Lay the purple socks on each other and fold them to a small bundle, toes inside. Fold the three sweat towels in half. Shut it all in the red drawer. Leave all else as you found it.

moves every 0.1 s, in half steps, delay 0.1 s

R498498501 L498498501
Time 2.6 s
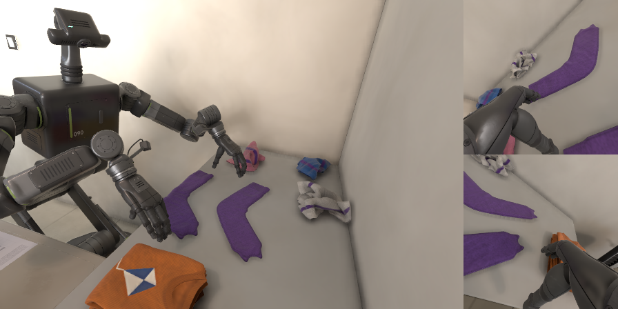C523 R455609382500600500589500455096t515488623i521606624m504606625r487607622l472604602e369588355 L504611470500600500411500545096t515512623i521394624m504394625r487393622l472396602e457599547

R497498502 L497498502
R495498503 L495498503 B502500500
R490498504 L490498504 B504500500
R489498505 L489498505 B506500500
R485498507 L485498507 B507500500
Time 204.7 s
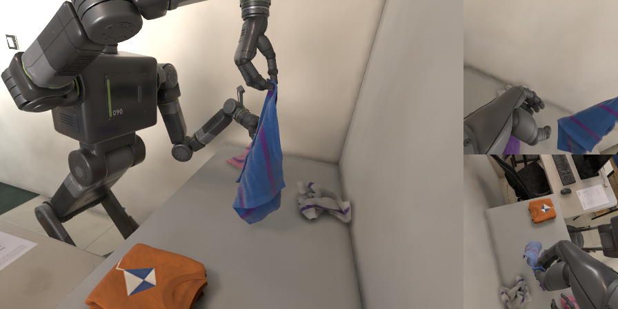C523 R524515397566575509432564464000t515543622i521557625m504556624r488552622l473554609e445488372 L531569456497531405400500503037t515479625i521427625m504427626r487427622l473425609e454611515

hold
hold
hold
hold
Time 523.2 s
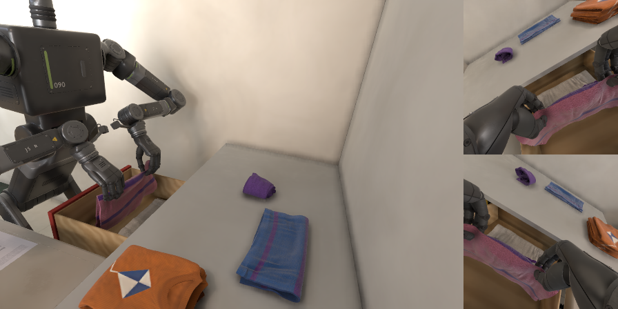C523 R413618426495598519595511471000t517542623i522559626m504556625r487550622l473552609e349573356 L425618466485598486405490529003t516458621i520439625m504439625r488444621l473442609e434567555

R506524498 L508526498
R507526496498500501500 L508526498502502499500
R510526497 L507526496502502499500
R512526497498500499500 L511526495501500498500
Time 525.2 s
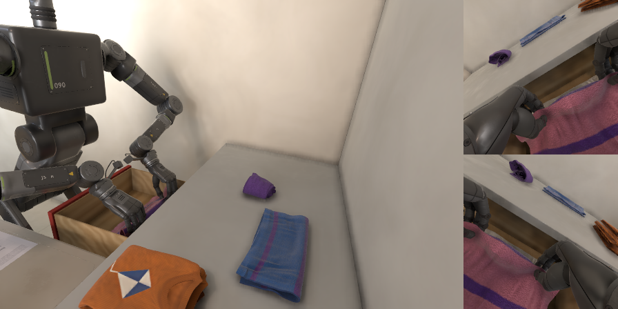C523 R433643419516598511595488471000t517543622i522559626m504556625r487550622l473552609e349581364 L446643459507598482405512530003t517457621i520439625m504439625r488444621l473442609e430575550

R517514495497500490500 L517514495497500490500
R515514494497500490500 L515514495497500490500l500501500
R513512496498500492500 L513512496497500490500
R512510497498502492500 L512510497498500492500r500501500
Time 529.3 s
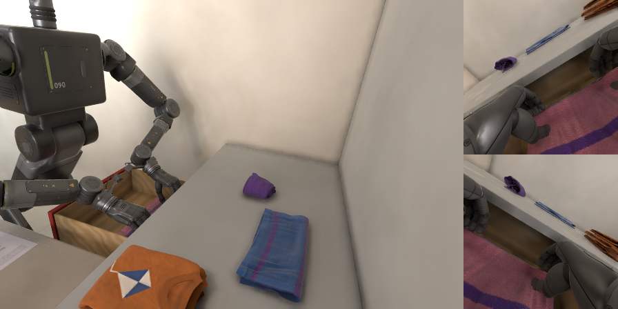C523 R440646417539592504589463472026t515526625i521567625m504567626r487568622l472570609e345585369 L450646458522595478408528528029t515475625i521431625m504431625r488430622l473429609e427578549

R488480501500500506500 L494482502501500498500m500501500l500501500
R488476503502500506500 L494480502
R488474501502500506500 L494476502t500499500m500499500r500501500
R488472501500500508500 L494474500i500501500m500501500
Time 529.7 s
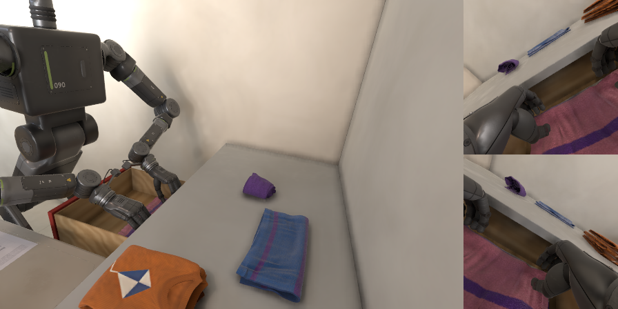C523 R437642418535594505590467472026t515526625i521567625m504567626r487568622l472570609e345584367 L449642458523595478408529528027t515474625i521432625m504432625r488431622l473430609e427577550

R490468501500500508500 L494470502502500499500e509490502
R492464502503500510500 L494466502502500501500m500501500e513486502
R492462502503500510500 L494462502504500505500
R494458500503500510500e515480479 L494458500503500510500
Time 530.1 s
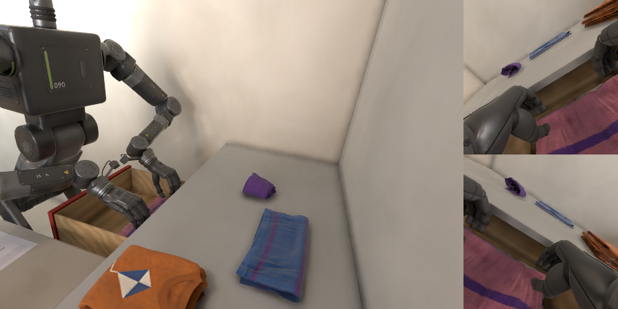C523 R435635418529595506592473472026t515526625i521567625m504567626r487568622l472570609e346581364 L448636459522595479408527529026t515474625i521433625m504433625r488432622l473430609e429575551

R494452500503500510500 L494454500503500512500
R496450499503500512500 L494450500503500512500
R498448501503500512500t500501500i500499500m500499500r500499500l500499500 L496448499503500510500t500498500r500501500l500501500
R503444495 L501444496t500499500i500501500m500501500
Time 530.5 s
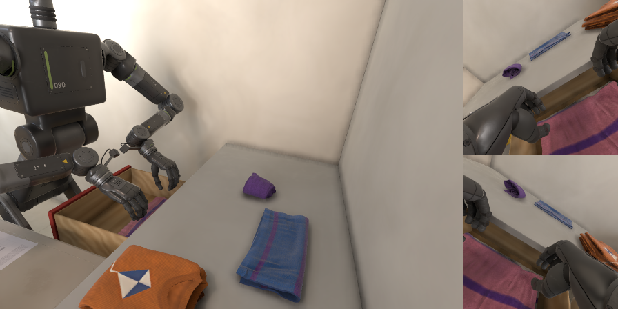C523 R434626418522597508594481471026t515526625i521567625m504567626r487568622l472570609e349578360 L446626459515597481406520529026t515473625i521433625m504433625r488432622l473430609e432571552

R508442491i501500500 L508440491i500499500m500499500e522480491
R518436484i500499500 L520436484i500501500m500501500e527478486
R529434479499500498500t500501500i500501500m500499500l500499500 L531434478t500499500i500499500m500499500r500501500l500501500e530476481
R540432474499500496500i500499500 L540432472499500498500i500502500m500502500e529476477
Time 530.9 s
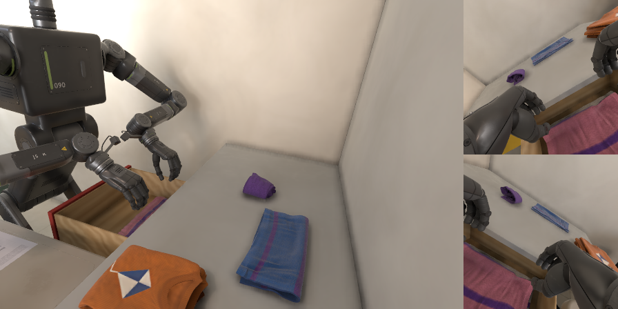C523 R437614415522597508594481471025t515527625i521567625m504566626r487567622l472569609e352573357 L450614456514597482406519529024t515473625i521433625m504433625r488433622l473431609e437567550

R548434471i500501500r500499500 L545434470499500496500e530474475
R549438469499500496500i500498500 L547440469499500496500t500495499i500502500m500501500
R549444469t500501500i500498500m500499500r500498500l500499500 L550444471499500496500t500499500m500502500r500501500l500502500
R550448471499500496500t500505499r500499500e530470487 L552448470499500496500t500495499i500502500m500501500
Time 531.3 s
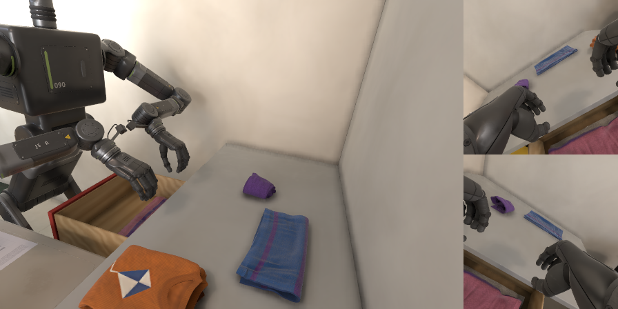C523 R447602409524597507593479471023t515528625i521566625m504566626r487566622l472568609e358568354 L459602450516597481407521529020t515469624i521435625m504434625r488434621l473432609e442562545

R552452472498500494500t500502500i500498500m500498500r500499500l500498500e530470489 L552452470498500494500t500501500m500502500r500502500
R554454470498500494500t500504499 L554454470498500494500i500501500
R556456469498500494500t500508498i500495499m500497499r500499500 L556454469498500494500t500501500i500501500l499501500
R556460469498500494500t499500500i500499500m500499500r500499500 L557458469498500494500t500496500i500502500
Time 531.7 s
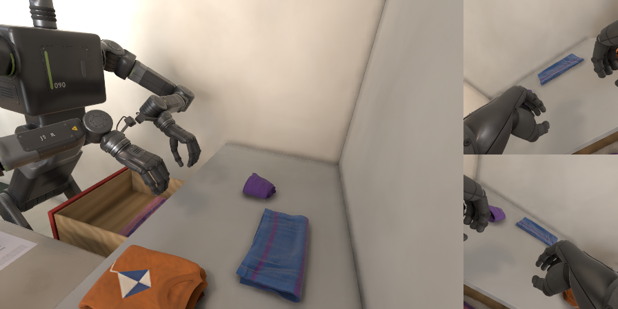C523 R458593403527596506593476471016t515533624i521563625m504563625r487565622l472566609e364562353 L470593444519596480407525529018t515470624i521436625m504436625r488436621l473433609e447558540

R559460468498500494500t500497501i500501500r500498500l500499500 L559460466498500494500t500499500i500501500m500501500r500501500l500502500e521476471
R559462466498500494500t500496501i500501500r500499500 L559464468498500494500t500495499i500503499m500502500l500501500e519476472
R559464466498500494500i500501500r500499500l500498500 L559464468498500494500t500501500i500501500l500501500e516478470
R559468468498500494500t500505499i500498500m500498500 L559468468e514482469
